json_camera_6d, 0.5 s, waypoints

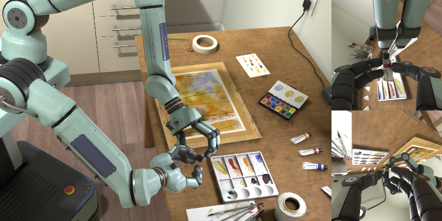R 79 158 1143, 56 -10 83, -60 -74 31, 19, tips 0 -22 176, 15 20 178, -15 20 178. L 127 149 1195, 52 84 -13, -69 50 52, 17, tips 0 21 158, 15 -18 160, -15 -18 160. Camera 1077, 4 -69 -72
{"right": {"position": [0.079, 0.158, 1.143], "rotation": [-0.580, 0.664, 0.472, -0.596, -0.741, 0.310], "gripper": 0.019, "thumb": [0.000, -0.022, 0.176], "index": [0.015, 0.020, 0.178], "middle": [-0.015, 0.020, 0.178]}, "left": {"position": [0.127, 0.149, 1.195], "rotation": [-0.502, 0.184, -0.845, -0.691, 0.503, 0.520], "gripper": 0.017, "thumb": [0.000, 0.021, 0.158], "index": [0.015, -0.018, 0.160], "middle": [-0.015, -0.018, 0.160]}}

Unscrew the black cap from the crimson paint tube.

{"right": {"position": [0.096, 0.152, 1.166], "rotation": [-0.595, 0.665, 0.451, -0.591, -0.743, 0.314], "gripper": 0.020, "thumb": [0.000, -0.022, 0.176], "index": [0.015, 0.020, 0.178], "middle": [-0.015, 0.020, 0.178]}, "left": {"position": [0.127, 0.148, 1.196], "rotation": [-0.502, 0.182, -0.846, -0.692, 0.503, 0.518], "gripper": 0.002, "thumb": [0.000, 0.018, 0.157], "index": [0.015, -0.015, 0.159], "middle": [-0.015, -0.016, 0.159]}}
